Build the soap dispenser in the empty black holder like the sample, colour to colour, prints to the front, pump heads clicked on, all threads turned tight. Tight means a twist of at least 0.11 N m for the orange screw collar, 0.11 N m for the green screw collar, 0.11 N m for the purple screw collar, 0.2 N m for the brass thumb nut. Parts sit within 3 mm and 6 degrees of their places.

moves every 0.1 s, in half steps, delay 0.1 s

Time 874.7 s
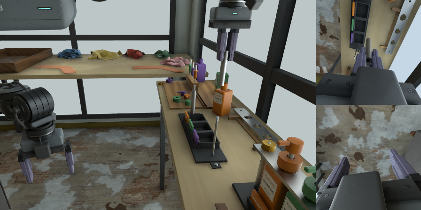C523 R430605366500600500407500463094e352556413 L550528393500600500600500507015e479436398

L469500384
L473512406e495508494
L480524429
L489536461
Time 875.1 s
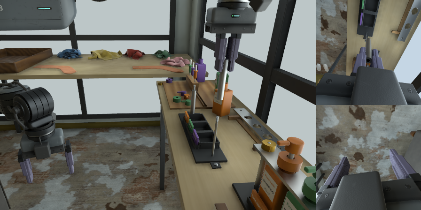C523 R430605366500600500407500463094e352556413 L543530370500600500600500507015e475438395

L496542484
L500526496
L500508500
hold
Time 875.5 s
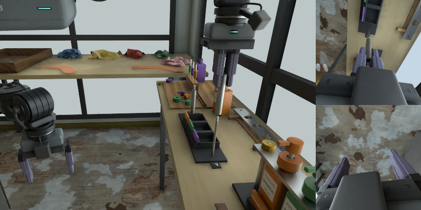C523 R430605366500600500407500463094e352556413 L542537366500600500600500507015e476442394

hold
L501504502
L501508502
L500512500
L500516500
